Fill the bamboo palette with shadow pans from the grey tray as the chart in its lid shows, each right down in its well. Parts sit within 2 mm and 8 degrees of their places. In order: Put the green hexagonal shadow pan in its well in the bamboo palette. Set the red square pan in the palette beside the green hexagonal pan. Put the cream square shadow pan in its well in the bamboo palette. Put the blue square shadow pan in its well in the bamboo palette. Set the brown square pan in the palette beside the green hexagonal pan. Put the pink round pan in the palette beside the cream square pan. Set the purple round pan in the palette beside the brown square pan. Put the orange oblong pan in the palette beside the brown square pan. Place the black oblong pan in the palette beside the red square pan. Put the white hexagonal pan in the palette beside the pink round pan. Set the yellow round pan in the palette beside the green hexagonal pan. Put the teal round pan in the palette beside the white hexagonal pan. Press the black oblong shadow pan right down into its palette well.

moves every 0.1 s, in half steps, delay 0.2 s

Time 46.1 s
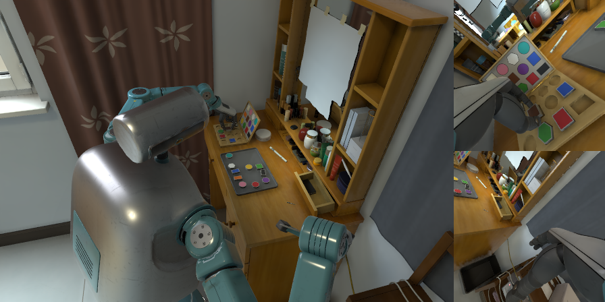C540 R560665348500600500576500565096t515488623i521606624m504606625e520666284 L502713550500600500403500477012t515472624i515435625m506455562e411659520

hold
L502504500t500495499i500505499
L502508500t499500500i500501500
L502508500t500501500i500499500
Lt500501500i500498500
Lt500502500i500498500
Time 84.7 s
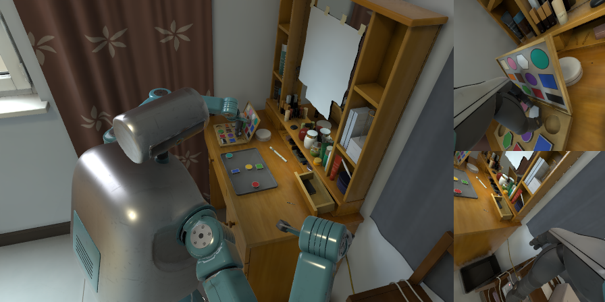C540 R560665348500600500576500565096t515488623i521606624m504606625e520666284 L515714542500600500469500405018t515476624i515431626m506455562e433659518

Li500497500m500501508
Lm500501507
L495494497500502500500m500500505
L490484492
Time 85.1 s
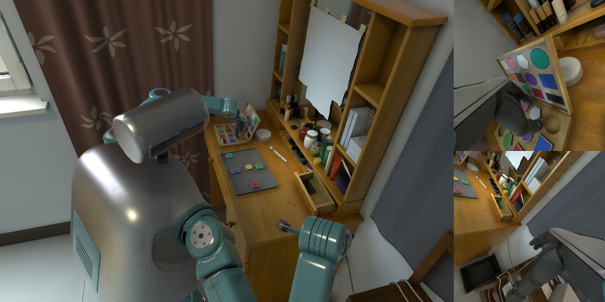C540 R560665348500600500576500565096t515488623i521606624m504606625e520666284 L514714542500600500469500405023t515479624i515426626m506457571e433659518

L485480487500512498500
L482486483500526498500
L478494484500536500500m500500501
L478496482498540502500
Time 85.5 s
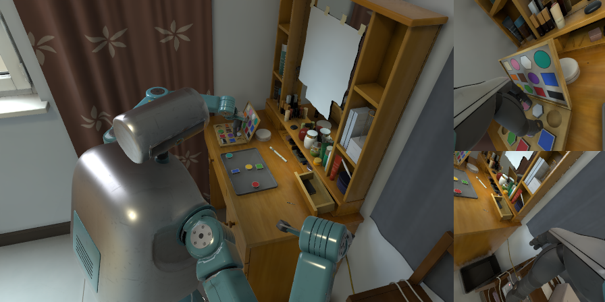C540 R560665348500600500576500565096t515488623i521606624m504606625e520666284 L512711540501600500460501408023t515480624i515426626m507457573e428658519

L480498482498540500500e452492506
L480498482500540500500
L478498482500540500500
L478500482500540500500
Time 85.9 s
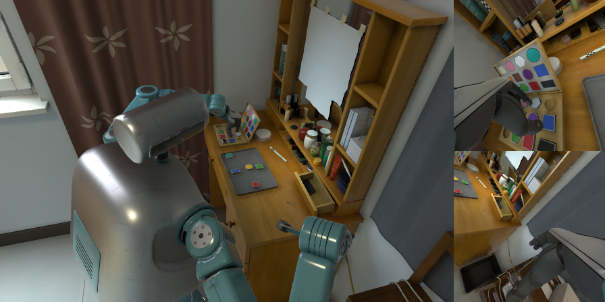C540 R560665348500600500576500565096t515488623i521606624m504606625e520666284 L507710536500600500435500424023t515480624i515426626m507457574e418657520

L478500484500540500500
L480500484498538500500
L480500482498538500500
L478500482500540500500
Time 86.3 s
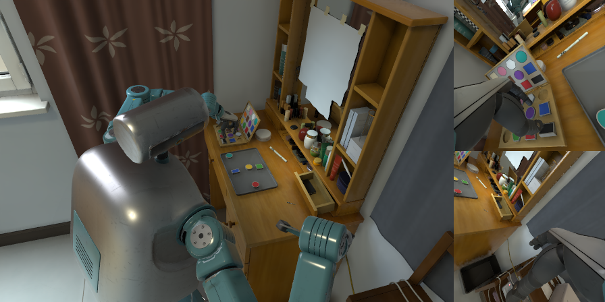C540 R560665348500600500576500565096t515488623i521606624m504606625e520666284 L503710532500600500416500445023t515480624i515426626m507457574e409657520

L478500484500540500500
L480500484498536500500
L487500486498526500500
L493500495500514500500
